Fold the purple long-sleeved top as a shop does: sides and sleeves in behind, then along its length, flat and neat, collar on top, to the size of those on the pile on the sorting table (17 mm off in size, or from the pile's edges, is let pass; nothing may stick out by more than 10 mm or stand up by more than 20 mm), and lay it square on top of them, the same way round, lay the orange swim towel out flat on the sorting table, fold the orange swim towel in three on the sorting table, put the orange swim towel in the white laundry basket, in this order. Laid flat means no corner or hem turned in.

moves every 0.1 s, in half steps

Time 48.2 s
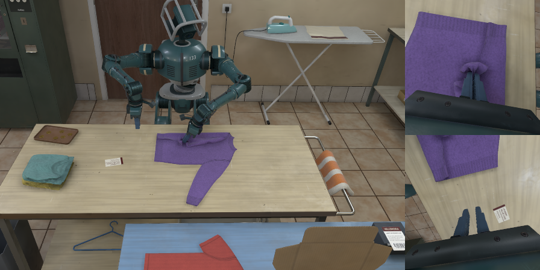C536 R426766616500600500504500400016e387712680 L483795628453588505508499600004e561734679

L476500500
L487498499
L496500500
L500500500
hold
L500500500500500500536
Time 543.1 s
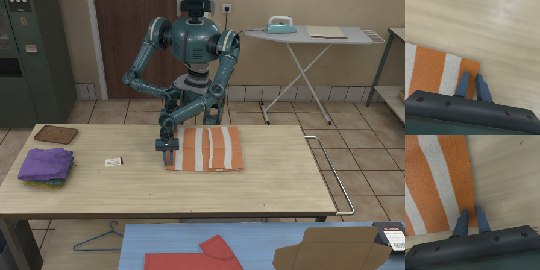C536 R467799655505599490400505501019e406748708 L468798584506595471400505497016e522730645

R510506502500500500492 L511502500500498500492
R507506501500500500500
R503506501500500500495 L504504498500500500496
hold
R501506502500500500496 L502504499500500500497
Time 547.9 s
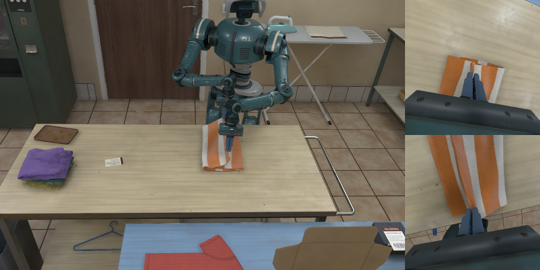C536 R537777658493599489400493496003e477738699 L539777587495595469400493496003e607727643

B494511500
B497507500
hold
hold
hold
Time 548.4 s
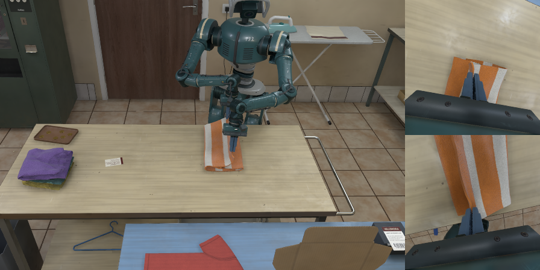C536 R542777658493599489400493496003e481738699 L544777587495595469400493496003e611727643

hold
hold
hold
hold
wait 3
R504504500500500504500 L504504500501500506500
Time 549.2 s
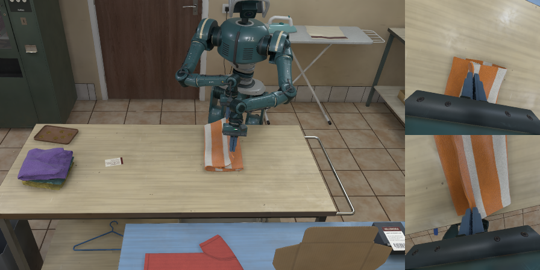C536 R542777658493599489400493496003e481738699 L544777587495595469400493496003e611727643

R508508499499500512500e515484484 L511510500499500512500
R513514499499500518500e523472474 L519516498498500521500
R515518500499500522500e532466468 L523520498498500525500
R515522500500500524500e541466468 L523524498499502527500
R515522500500500524500e544468471 L522524499499502527500
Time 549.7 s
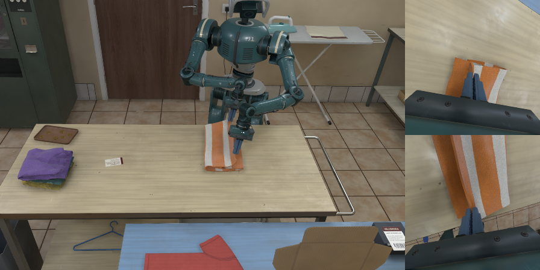C536 R545781658478597489403477496003e488731693 L549781587478592468403476496002e622732646

R513524501498500525500e548472476 L520526500499500527500
R512528501498500525500e552484483 L520528500499500527500
R511530500496500526500 L519530498499500527500
R511532500497500523500 L517530499499500527500
R511526500497500519500 L513526501499500522500
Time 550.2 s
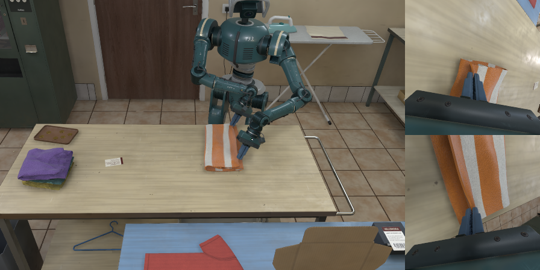C536 R548788658458590487410458496003e502728689 L553788587459585468410456497002e634738652

R506518499498500514500 L511520500498500516500
R503510501 L506512499500500509500
hold
hold
hold
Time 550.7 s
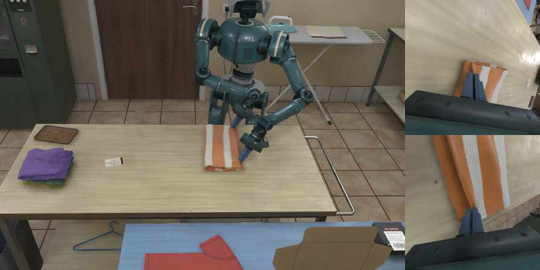C536 R549791658451586486413450497003e506729689 L555791587451581468415447497002e637739655

R500500500501500502500
hold
L498498501
hold
L497500499
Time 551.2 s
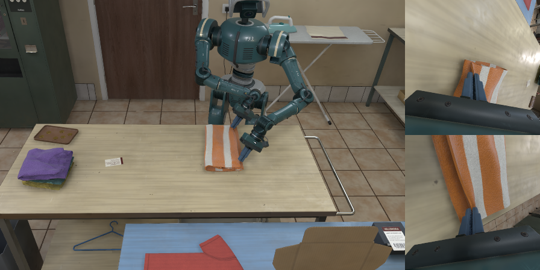C536 R549791658451586486414450497003e506729689 L555791587451581468415447497002e637739655

hold
hold
hold
R507500501499500498500 L504500500499498498500
R509502500500500496500 L509502500
R507502501 L507502501499500498500
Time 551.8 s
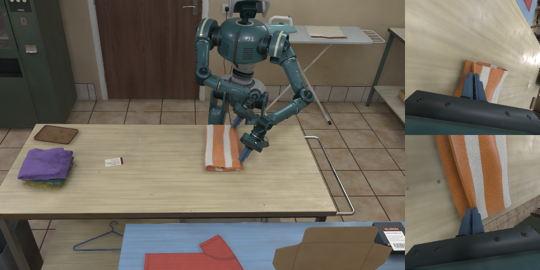C536 R550792658452587486413452497003e506729690 L556791587452581467415448496002e637739655

hold
hold
hold
hold
R500500500500500496517 L500498500500500496518
R500498500501500493500 L500498500501500493500
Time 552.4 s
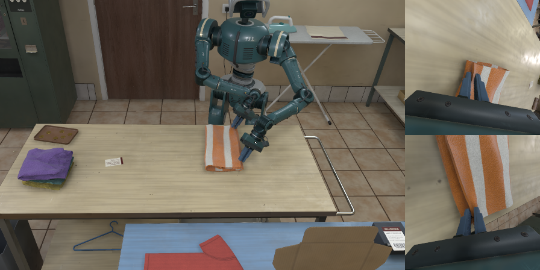C536 R550792658454587486412453496009e506730690 L556791587453582467414449497009e637739654

R500498500500500491500 L500498500500500491500
R502500499500500491500 L503500501500500489500
R506502499500500489500 L504500500501500488500
R512504501500500489500 L509502500501500488500
R516504502500500485500 L515504500501500482500
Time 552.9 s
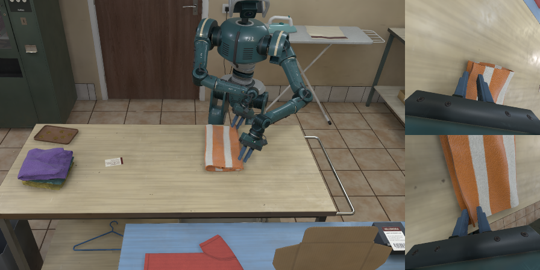C536 R552792658463592486408462496020e502730690 L557791587462587468409459497020e635737653

R524504500502500479500 L520504500501500478500
R530504499501500478500 L522502501501500478500
R536502501501500478500 L526502504501500478500
R538500501501500478500 L529498502500500476500
R535496500501500478500 L528496503502500475500
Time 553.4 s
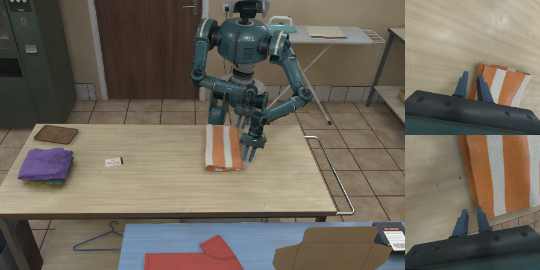C536 R559792658480597487402479496020e501733692 L563791587479592468403477496020e634735650

R524488496501500478500 L520488506503500477500
R515478493502500479500 L511478510504500480500
R507468490502500484500e480488496 L506470513503500483500
R504464489501500488500 L504470514505500487500
R504464489500500491500 L504468514504500489500
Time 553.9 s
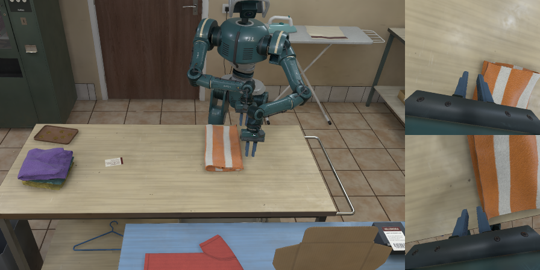C536 R563786656496599488400495496020e496732692 L567786590495595471400494496020e631731648

R504466489499500494500 L503470512502500490500
R503472492499500494500 L502474510503500492500
R501478493500500496500 L501482508502500495500
hold
L500498500
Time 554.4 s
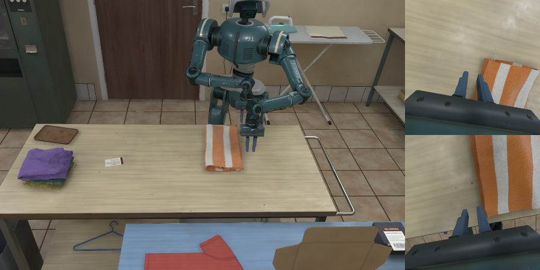C536 R564780654500599488400500496020e495730691 L567780592501596472400500496020e630728646

R500500500
hold
hold
hold
hold
hold
R498500501
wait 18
R495504498501500502528 L493504499501500502527
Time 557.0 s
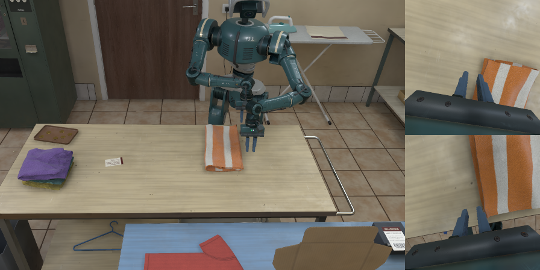C536 R564780654500599488400500496020e495730691 L567780592501596472400500496020e630728646

R488510497501500506500 L482508499501500506500
R479518496503500512500 L473514499499500513500
R475524498503500516500 L467520500498500516500
R473528499504500518500 L467526500499500518500
R473530499504500518500 L467528500499500518500
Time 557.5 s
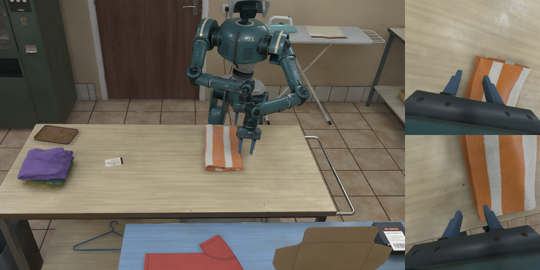C536 R558785654489599490401489496048e496730691 L560784592490596472401489496047e629731647

R478534499503500516500 L475532498498500516500
R484536498502500514500 L479534498499500513500
R487538499 L485536500500500509500
R489536500 L489536500
R494530501 L494532501
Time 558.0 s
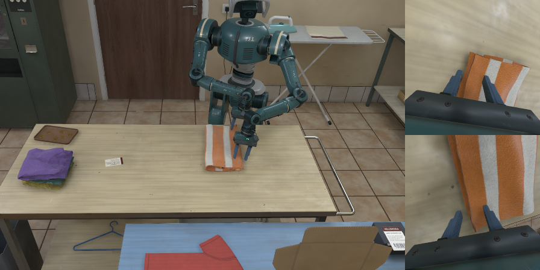C536 R554794654480598492402479496048e498732691 L555793592481594472402479496047e627736649

R497522499 L497522499
R499512498
R500504500 L500504500
hold
hold
L500502500
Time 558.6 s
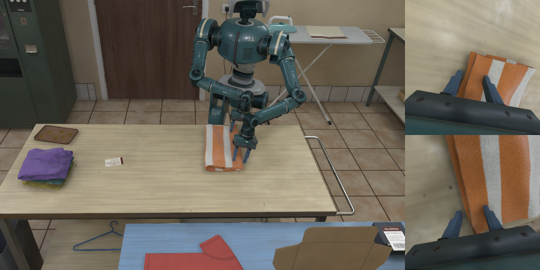C536 R553797654480598492402480496048e498734692 L555796591481594472402479496047e626737650

L500504500
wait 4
L500502500
hold
hold
hold
L500502500
L500504500
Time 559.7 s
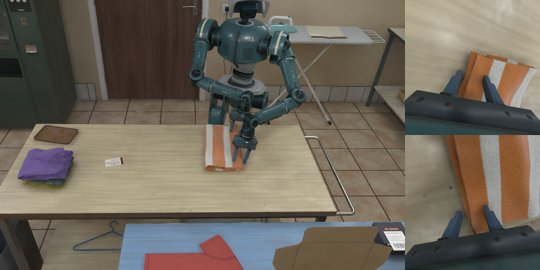C536 R553797654480598492402480496048e498734692 L555797591481594472402479496047e626737650

hold
hold
R500504500
R500506500
R500506500
hold
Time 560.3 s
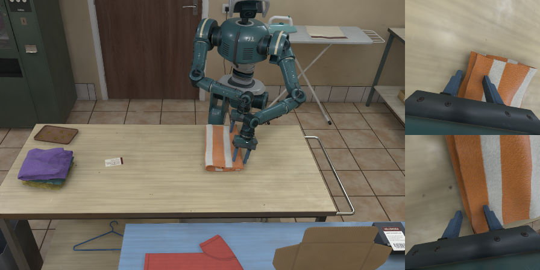C536 R553798654480598492402480496048e499734692 L555797591481594472402479496047e626737650

hold
hold
R500502500
R500504500
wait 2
R496504500501500506460 L496502500501500506460
R493502499499502513460 L494502501499500512460e509512509
R487502499500502520460 L491500500499500518460
R484502498499500522462 L488498497499500522490
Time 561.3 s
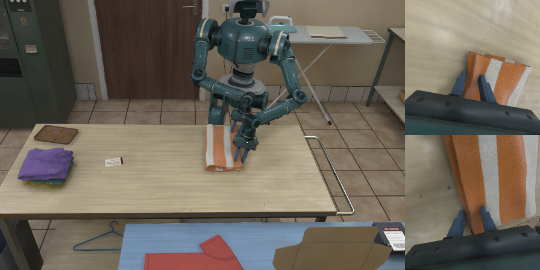C536 R552798654473596492404472497030e502733692 L554797592474592471404472496024e628739651

R487502499499500522500 L488498497499500522490
R489500500500500520500 L488500499498500521490
R494500501 L493498499499500512490
R497502499500500504500 L497500499500500504492
L497500499500500500493
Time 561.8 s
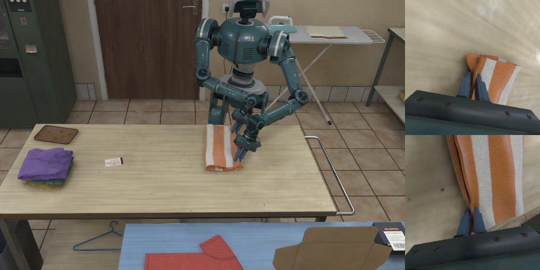C536 R550798654460591492409460497008e507732691 L551797591462588471409459496012e631740653

L500502500500500500494
hold
hold
hold
R496488500e489488494 L500488500
